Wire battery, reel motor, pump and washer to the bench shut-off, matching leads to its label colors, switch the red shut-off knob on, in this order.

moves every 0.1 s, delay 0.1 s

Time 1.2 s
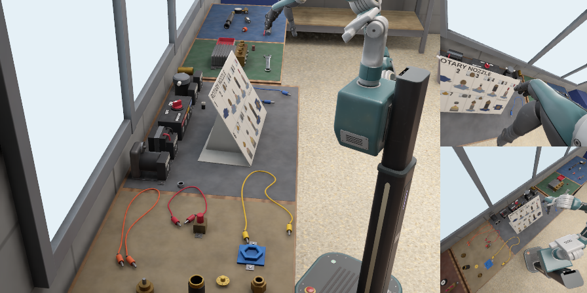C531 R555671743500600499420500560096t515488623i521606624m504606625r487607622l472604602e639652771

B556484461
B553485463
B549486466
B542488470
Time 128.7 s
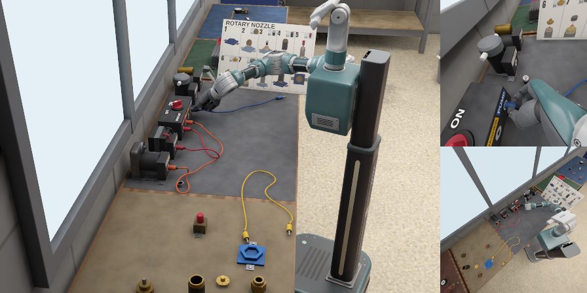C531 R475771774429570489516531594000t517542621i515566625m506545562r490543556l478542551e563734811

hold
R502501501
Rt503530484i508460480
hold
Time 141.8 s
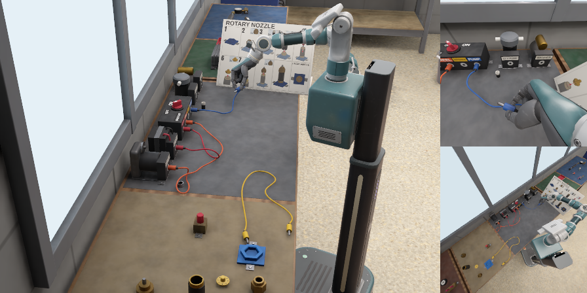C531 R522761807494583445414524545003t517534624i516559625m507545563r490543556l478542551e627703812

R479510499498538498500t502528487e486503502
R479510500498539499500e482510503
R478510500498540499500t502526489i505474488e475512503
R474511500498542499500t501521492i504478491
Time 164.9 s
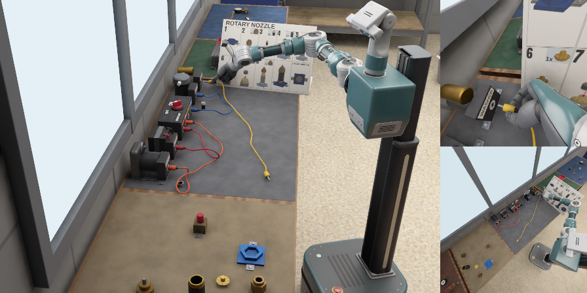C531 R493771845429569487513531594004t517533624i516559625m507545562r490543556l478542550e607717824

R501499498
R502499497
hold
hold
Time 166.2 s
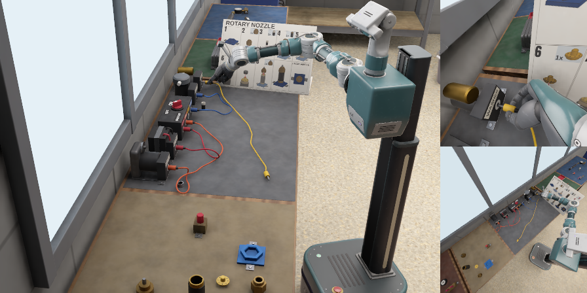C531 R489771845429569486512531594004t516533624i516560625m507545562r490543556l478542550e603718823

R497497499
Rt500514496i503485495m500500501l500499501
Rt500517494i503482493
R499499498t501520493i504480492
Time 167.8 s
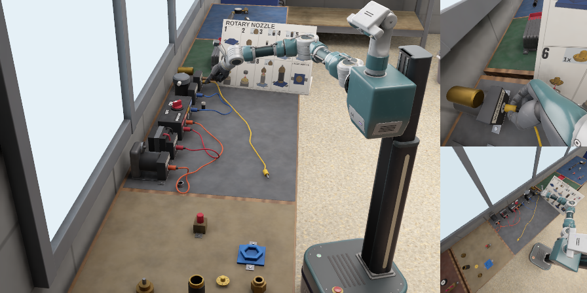C531 R486771846430571488516531594002t512536623i516560625m507545563r490543556l478542551e597719821

Rt508536481
R491498497
hold
hold
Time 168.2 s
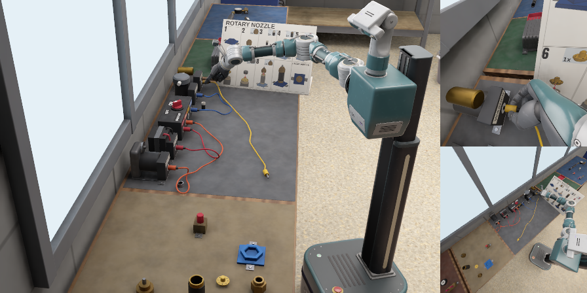C531 R485771846431571489517531594002t511536623i516560625m507545563r490543556l478542551e596719820

R489499493500500501500
R487499491500501501500
R487499491
hold
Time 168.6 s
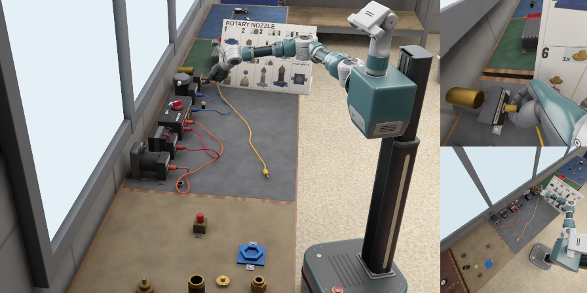C531 R485771846431572491519530593001t510537623i515561625m507545563r490543556l478542551e595719820

hold
R487499491500499501500
R485499490500500501500
R485500490
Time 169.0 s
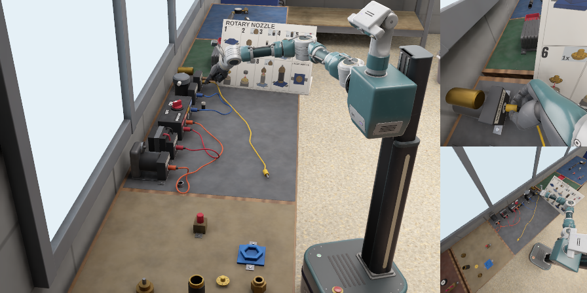C531 R485771846431572492521530593000t510538622i515562626m507545563r490543556l478542551e594719820

hold
hold
R485499491499499502500
R483498490499499501500
Rt510532483
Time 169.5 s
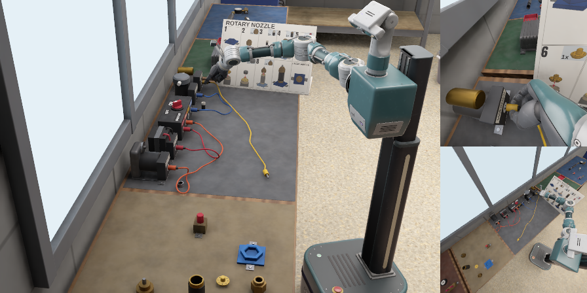C531 R484771846431572493523530593000t509539622i515563626m507545563r490543556l478542551e593720819

R484498490
hold
hold
R483499488500498502500
R482499486499499502500
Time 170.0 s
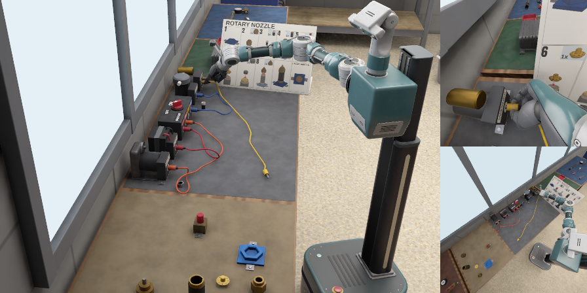C531 R484770845432573494524530592000t509541621i515564626m507545563r490543556l478542551e592720818

R481498486
hold
R487498490t509526486
R487499491500497503500
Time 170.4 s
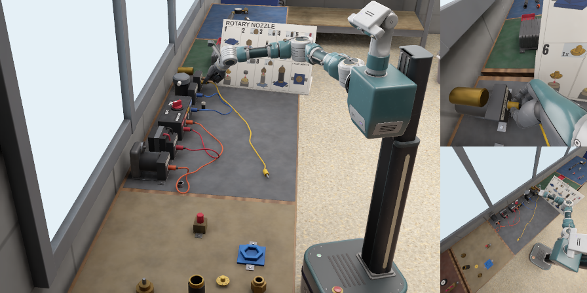C531 R482770844432573495526530592000t511545620i514569626m507545563r490543556l478542551e590720818

hold
hold
hold
R493500496499494503500
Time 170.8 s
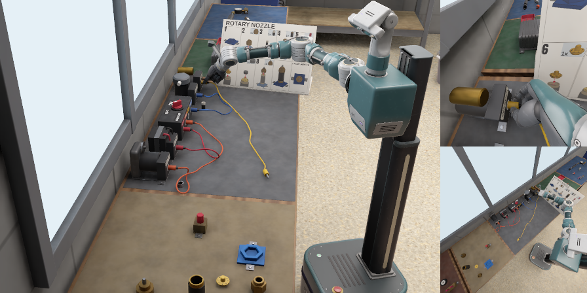C531 R482770844432573496526530592000t511546620i514570626m507545563r490543556l478542551e590720818

R500501500499491504500
R505502504500490504500
R508502506500491504500
R506502504500493502500t506528484i509455478
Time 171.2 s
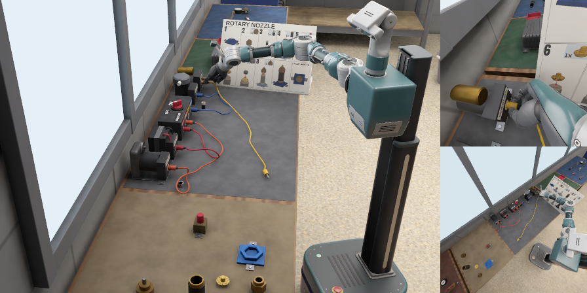C531 R483771844430571491519530593000t514543621i515568626m507545563r490543556l478542551e594719820

Rt505530482
Rt504532481i508459479
R502500499
hold
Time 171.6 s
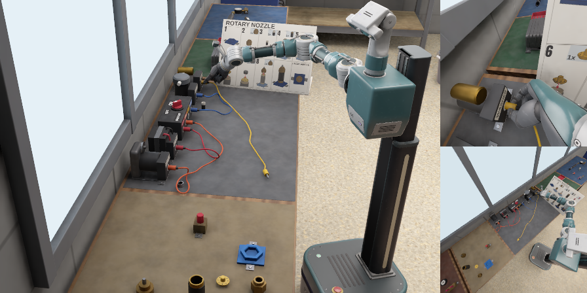C531 R484771845430570487512531594000t515540623i515564626m507545563r490543556l478542551e597719821

R503500500
hold
R504500500
Rt502534480i507460480
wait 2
Rt500518492i503478493
R503500501t501500500i499500500
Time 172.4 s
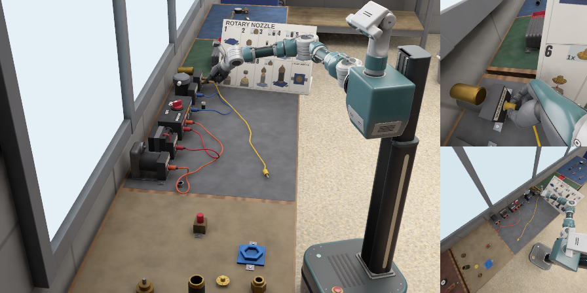C531 R484771845430570486512531594000t516539623i516564626m507545563r490543556l478542551e598719821

Rt500499500i500501500
R504498500i500502500
R510489501t499500499i500503499
R517477501t499500499i500503499
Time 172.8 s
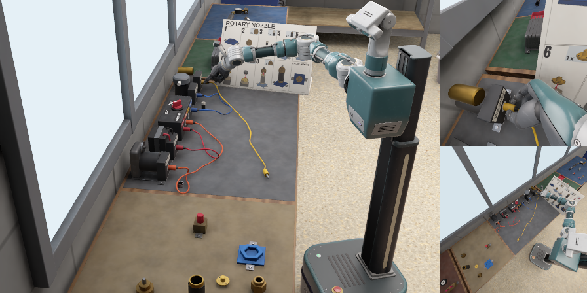C531 R485771846430570487512531594005t517536624i516565626m507545563r490543556l478542551e598719821

R528464493500498501500t499491500i500505499m500499504r500498504l500499503
R534459479501492500500t499490501i499503500m500498507r500499504
R533464463503479500500i499501500m500498508r500498507l501498506
R528475451505467500500t500496501m499500506e542495507
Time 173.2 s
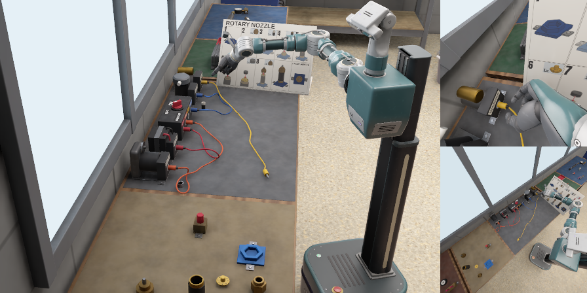C531 R494760843430570484509530595012t515530623i516570625m507544566r490542559l478541553e609715824

R523487442506462501500m499501504r500500504l500500503e538499504
R521491437506463502500i500499500m500500502r500500502l500500502
R520494433505466502500t500499500m500500502r500500502l500500502
R519496430504470502500
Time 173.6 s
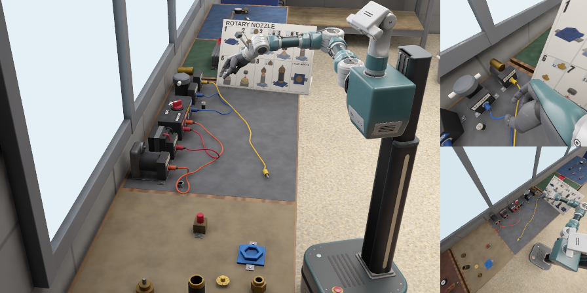C531 R506752818444572458460521589016t515526624i515570625m506543573r490541564l478540558e625714826

R518498428503473502500i500499500
R517498428502475502500r500499501
R517499428502477503500e499502500
R517501428502478503500e494504500
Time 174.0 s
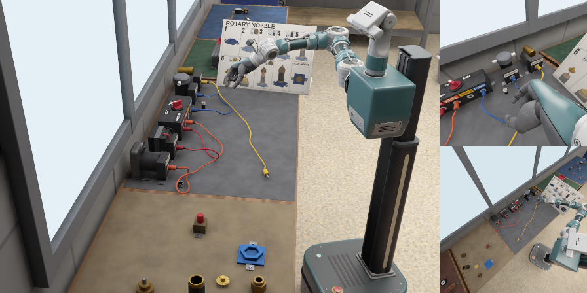C531 R514751790460572444431516570016t515525624i515569625m506543574r490540566l478539559e629713826

R517501427502479503500e489503500
R516502427501480502500e482501500
R516503427501481502500e477502500
R516504428501480503500e471504498
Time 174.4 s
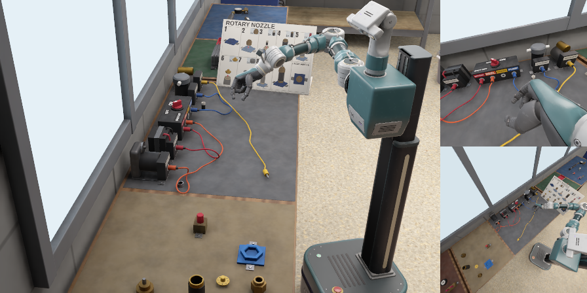C531 R521752761474573437413511549016t515525624i515569625m506543574r490540566l478539559e625714826

R516504428501480503500
R516504428501480503500
R516506428501480503500
R516508428500480503500
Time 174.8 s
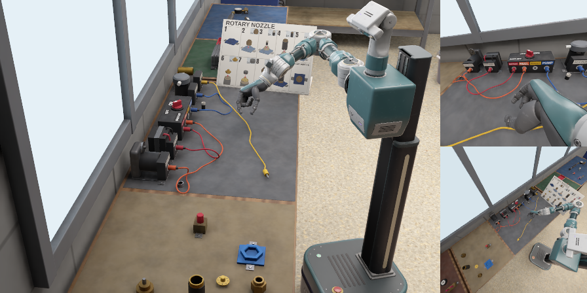C531 R528754732489573433403507524016t515525624i515569625m506543574r490540566l478539559e611716825

R516509429500479504500
R516510429500479504500e445510476
R515513429500481503500e443512470
R515516430499484503500e444514464
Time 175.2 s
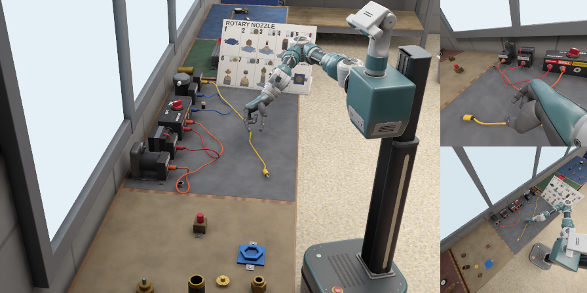C531 R534758704505574432400502495016t515525624i515569625m506543574r490540566l478539559e589720817

R515519437499489502500
R513520448499494501500
R510517463
R507513477
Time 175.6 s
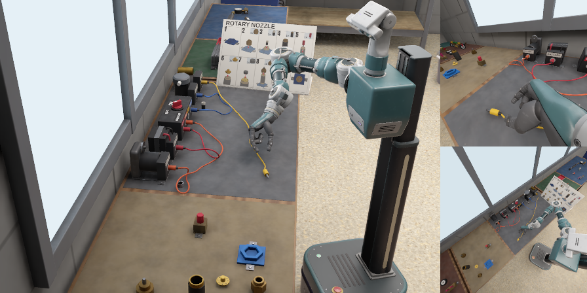C531 R540766681513573433402500481016t515525624i515569625m506543574r490540566l478539559e569727802

R503507489
hold
hold
R501499500
hold
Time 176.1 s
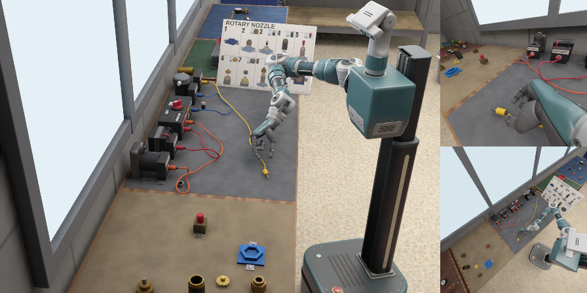C531 R541768677513573433402500482016t515525624i515569625m506543574r490540566l478539559e565731796

hold
hold
R501500500
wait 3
R502501493
R502503486
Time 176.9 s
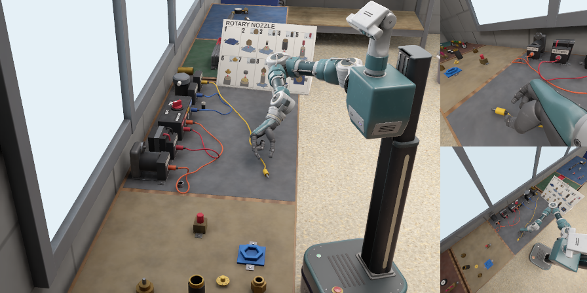C531 R541768677513573433402500482016t515525624i515569625m506543574r490540566l478539559e565731796

R503506481
R503509480
R503513483e491510484
R502516487e494509488
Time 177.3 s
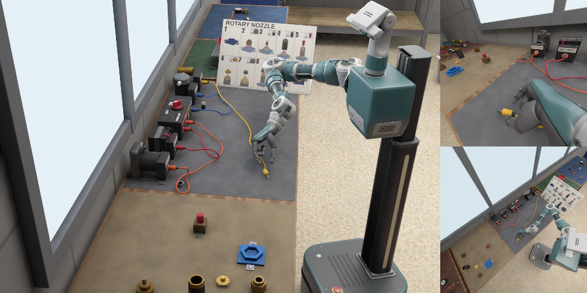C531 R542771670513573433402500482016t515525624i515569625m506543574r490540566l478539559e561735791

R502517493
R502515497
R501510499
R501506499
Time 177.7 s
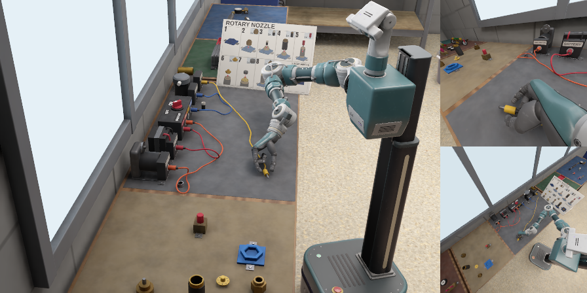C531 R542778667513573433402500482016t515525624i515569625m506543574r490540566l478539559e560739787

hold
R501501499
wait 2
R501501500
R501502500
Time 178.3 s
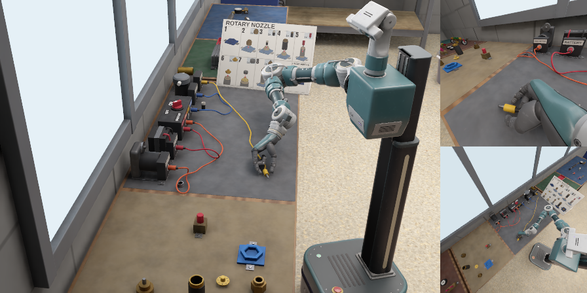C531 R542779667513573433402500482016t515525624i515569625m506543574r490540566l478539559e560740787

R501502499
R501502499
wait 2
R501501499501501500500t500504500i500495500
hold
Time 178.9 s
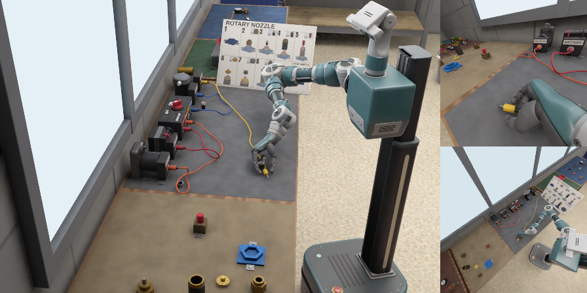C531 R542779667513573433402500482016t515525624i515569625m506543574r490540566l478539559e560740787

R502500499i500495500
Rt499504500i500493499
Rt499504500
Ri500494500
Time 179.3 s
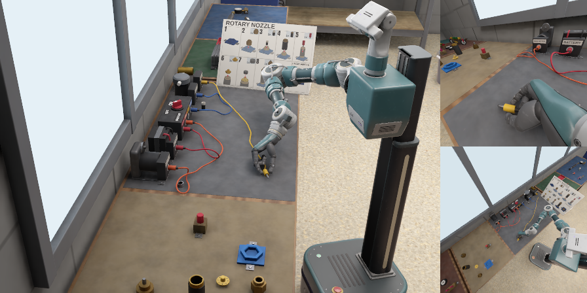C531 R542779667512573433402500482010t516529624i516564626m506543574r490540566l478539559e560740787

Rt499504500i500496500
Rt500504500i500501500
Rt499501500i500498500
Rt501511496i502488496m500500499r500500499
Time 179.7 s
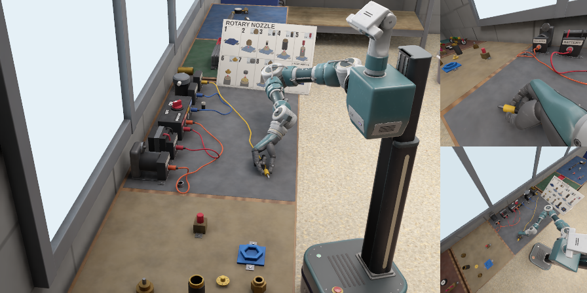C531 R542779667512573433402500482006t516531625i516561626m506543574r490540566l478539559e560740787

Rt502521492i504477491m500500497r500500497l500500497
Rt502528488i505472486l501500497
Rt501520493i503480492m500500497r500500497
Rt500512496i502488496m500500497r500500497l501501498
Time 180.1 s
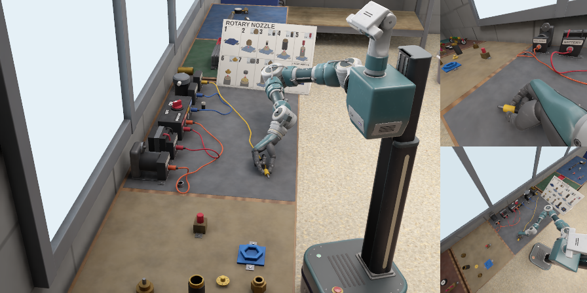C531 R542779667512573433402500482003t516533624i516558625m506543571r490540563l479539557e560740787

Rm500500497l501501498
Rm500500497r500500497l500500498
Rm500500497r500500497l500500498
hold
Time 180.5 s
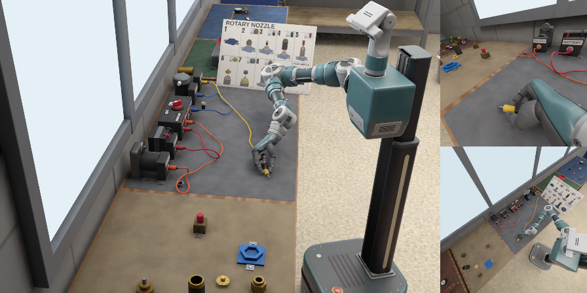C531 R542779667512573433402500482004t516532624i516559625m506544568r490540560l479540554e560740787

R501498499m500500497r500501498l500501498
R500490500
R500478502
R497464508500502500500t502513496i502487495m500501498r499501499l500501499e499476509
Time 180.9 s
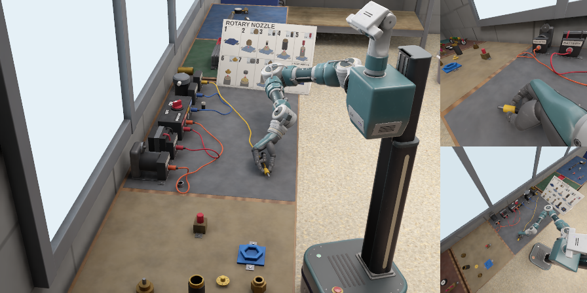C531 R542777668512573433402500483004t515533624i516559625m506544565r491541558l479541552e560740787

R495456514500504500500e501469514
R491458521500508499500
R491468523500511498500r500501499
R493480520500511498500
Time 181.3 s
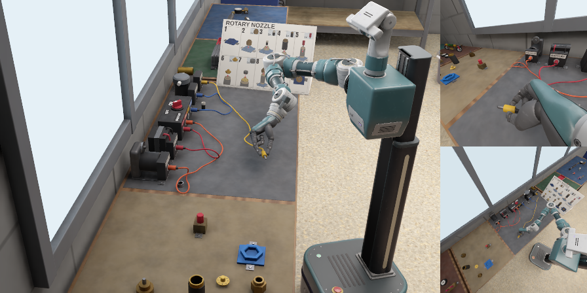C531 R539761674508573432400501490004t515532624i516559625m506545563r490541557l478542551e560730791

R495489513500508499500
R498496506501504499500
R500498502501502500500
R501499499
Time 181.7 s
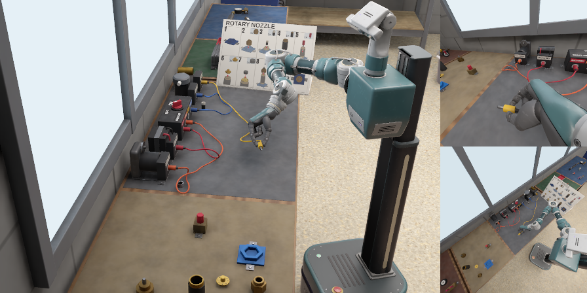C531 R536757679502573432400503500004t515532624i516559625m506545563r490542556l478542551e562726795

hold
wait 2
B501500499
B503500493
B506500483
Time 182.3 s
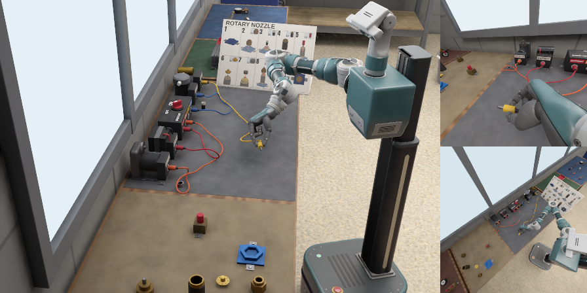C531 R536757679502573432400503500004t515532624i516559625m506545563r490542556l478542551e562726794

B511500469
B516499456
B520499444
B523499434
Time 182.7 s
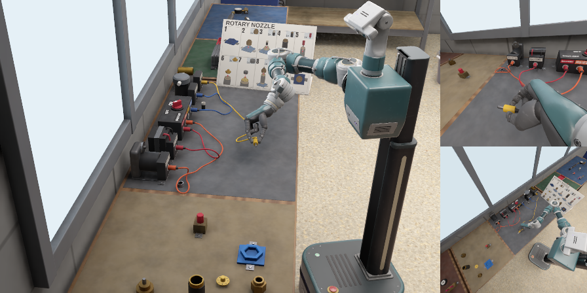C531 R531757687497573432400503508004t515532624i516559625m506545563r490542556l478542551e565726800

B526499427
B528498421
B529497418
B530497416
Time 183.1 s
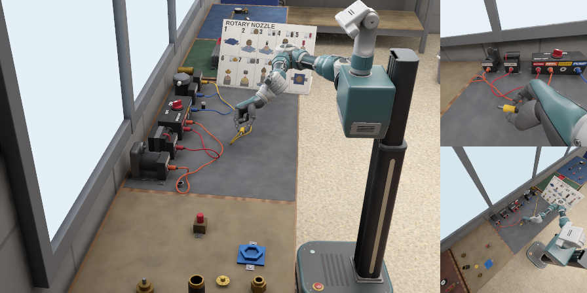C531 R520757709484573434404503527004t515532624i516559625m506545563r490542556l478542551e576726814

B529498417
B528498420
Rt503513497r500501499 B526498426
B524498434
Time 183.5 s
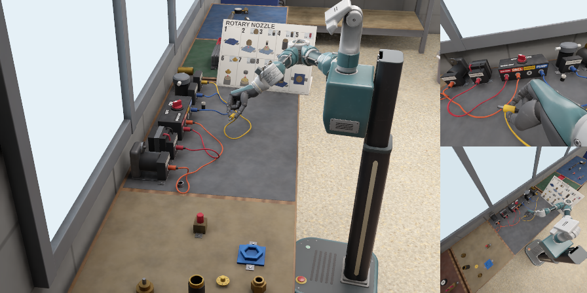C531 R513757738469573439412503548004t515532624i516559625m506545563r490542556l478542551e591726827

B520499443
B516499454
B512500466
B507500480
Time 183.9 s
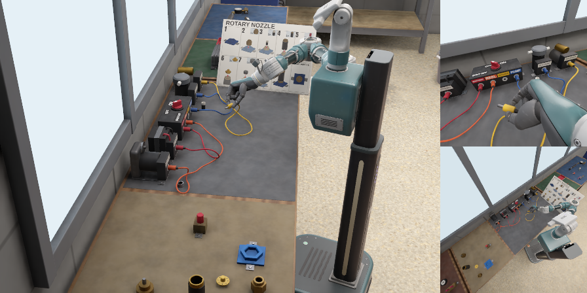C531 R512757760459573445422503562005t517532625i516558625m506545563r490543556l478542551e604726834

hold
hold
hold
hold
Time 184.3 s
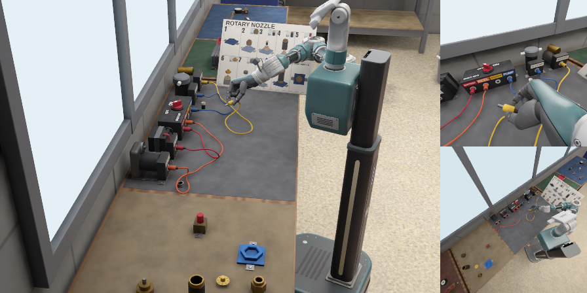C531 R513757764457573447424503565005t517532625i516558625m506545563r490543556l478542551e607726835

Rt500513495
hold
hold
hold
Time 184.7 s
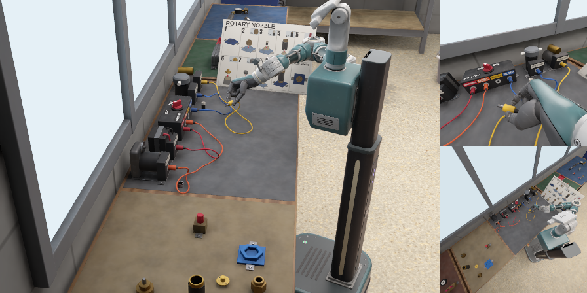C531 R513757764457573447424503565004t517532624i516558625m506545563r490543556l478542551e607726835

R495504500499505499500
R488509501498511498500
R480514498496521496500
R474517492494529495500
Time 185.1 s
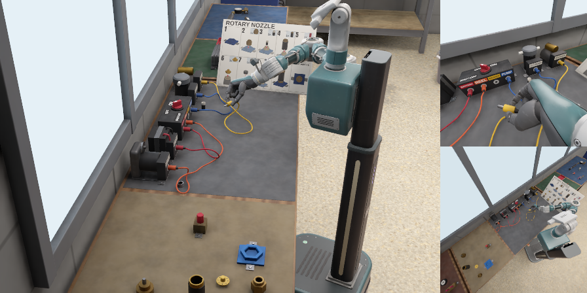C531 R510759765455573449428505570005t516532624i516558625m506545563r490543556l478542551e604728835

R468518488492534495500t502515495i502487495e436521471
R466519486491535496500t502518494i503484494e436519464
R466517486491535497500t502521493i503481492e441519459
R467515487491535498500t502523492i503478491e448520456
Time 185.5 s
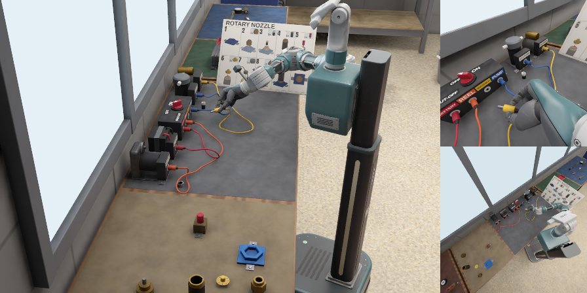C531 R498766762441572463464517592004t516532624i516558625m506545563r490543556l478542551e581736824

R472511492492532499500t502521493i502480492e460516461
R478507497493527500500t502518494i501482493m500501499l500500499
R483504501495517500500t501512496i498486495
R486502501498508500500t501513496
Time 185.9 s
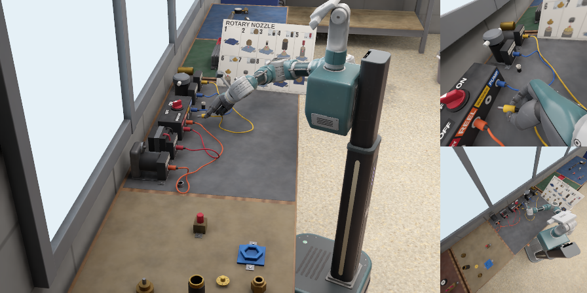C531 R486770759431570483506529596004t515533624i516559625m506545563r490543556l478542551e564742808

hold
R498500499
hold
R500499499
